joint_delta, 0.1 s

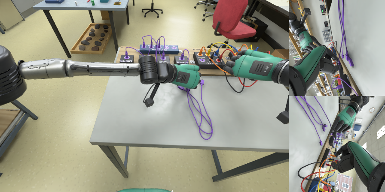R joints 63 99 -63 129 64 -15 -41, 525 -313 109, 80 -23 -55, 30 95 4, 13, tips 15 27 124, 15 67 125, 7 43 74, -10 40 66, -21 39 59. L joints 95 20 -101 95 56 -14 -36, 539 -176 48, 74 -39 -55, 44 90 -3, 3, tips 14 -34 124, 16 -59 126, 7 -45 63, -10 -43 56, -22 -41 51. Torso joints 197. Base. Head 0 40. Camera 162 0 398, 64 0 -77, 0 -100 0

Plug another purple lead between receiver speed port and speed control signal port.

R513426487488371457607501t500499500i500500500m500500500r500500500l501500499 L530548471538531524484497t501491497i502511497m500500501r500501501l501500501 E501500
